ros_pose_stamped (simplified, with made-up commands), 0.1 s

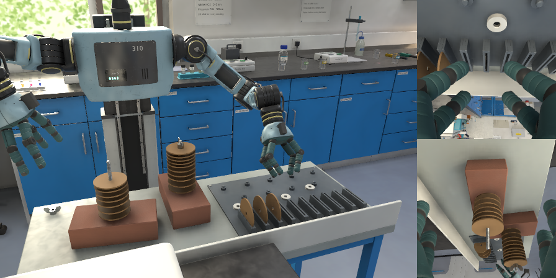R 522 -230 224, 7 37 -93, -99 17 0, 112, tips 19 -66 131, 19 66 131, -19 66 131, -19 -66 131. L 548 364 93, 64 -2 -77, 0 100 -3, 34, tips 19 25 131, 19 -25 131, -19 -25 131, -19 26 131. Base. Camera 1255 -88 534, -87 28 -39, 31 95 0
right_pose: {position: {x: 0.5219, y: -0.2304, z: 0.2242}, orientation: {x: -0.632, y: 0.750, z: 0.123, w: 0.148}}
right_gripper: {position: 0.1117}
right_thumb: {thumb_x: 0.0186, thumb_y: -0.0659, thumb_z: 0.1311}
right_index: {index_x: 0.0186, index_y: 0.0658, index_z: 0.1312}
right_middle: {middle_x: -0.0186, middle_y: 0.0657, middle_z: 0.1312}
right_ring: {ring_x: -0.0186, ring_y: -0.0657, ring_z: 0.1312}
left_pose: {position: {x: 0.5480, y: 0.3637, z: 0.0930}, orientation: {x: -0.004, y: 0.940, z: -0.014, w: 0.341}}
left_gripper: {position: 0.0343}
left_thumb: {thumb_x: 0.0190, thumb_y: 0.0250, thumb_z: 0.1310}
left_index: {index_x: 0.0186, index_y: -0.0254, index_z: 0.1309}
left_middle: {middle_x: -0.0186, middle_y: -0.0254, middle_z: 0.1310}
left_ring: {ring_x: -0.0186, ring_y: 0.0255, ring_z: 0.1309}
base: {forward: 0.0000, left: 0.0000, turn_left: 0.000}

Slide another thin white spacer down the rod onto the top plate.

right_pose: {position: {x: 0.5221, y: -0.2306, z: 0.2240}, orientation: {x: -0.632, y: 0.750, z: 0.122, w: 0.148}}
right_thumb: {thumb_x: 0.0186, thumb_y: -0.0658, thumb_z: 0.1312}
right_index: {index_x: 0.0186, index_y: 0.0657, index_z: 0.1312}
left_pose: {position: {x: 0.5588, y: 0.3778, z: 0.0512}, orientation: {x: -0.001, y: 0.939, z: -0.002, w: 0.343}}
left_thumb: {thumb_x: 0.0190, thumb_y: 0.0252, thumb_z: 0.1311}
left_index: {index_x: 0.0186, index_y: -0.0249, index_z: 0.1308}
left_middle: {middle_x: -0.0186, middle_y: -0.0251, middle_z: 0.1309}
left_ring: {ring_x: -0.0186, ring_y: 0.0258, ring_z: 0.1309}
